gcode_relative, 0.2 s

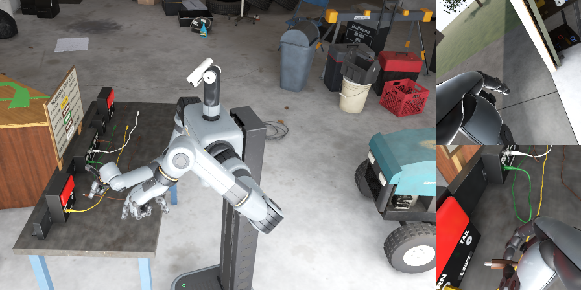R 553 -208 968, 63 9 -77, -34 -86 -38, 1, tips 16 33 108, 25 55 109, 6 45 63, -14 43 57. L 401 455 1426, 0 0 -100, -100 0 0, 71, tips 17 13 122, 29 -105 124, 6 -44 75, -13 -40 67. Base. Camera 515 1303 2251, -29 -77 -57, -94 34 3

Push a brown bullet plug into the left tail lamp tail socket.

T1 G91 G1 X5.1 Y-23.2 Z-12.6 A1.4 B-0.6 C-7.4 S0.0
